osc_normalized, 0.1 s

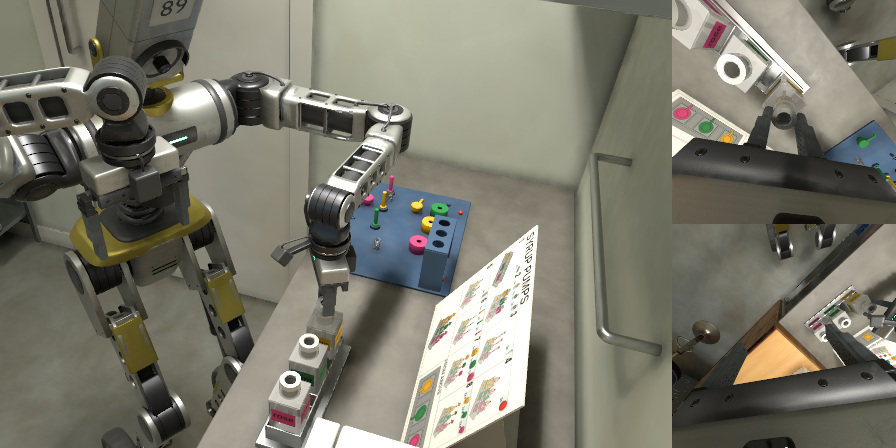R 364 -175 404, 0 0 -100, 0 100 0, 110. L 442 100 162, 0 0 -100, -86 50 0, 32. Base. Camera 1006 -431 920, -58 55 -60, 67 74 5

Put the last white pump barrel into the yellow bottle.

[0.000, 0.000, 0.000, 0.000, 0.000, 0.000, -1.00, 0.001, 0.002, -0.022, 0.000, 0.000, 0.000, 0.50, 0.000, 0.000, 0.000]
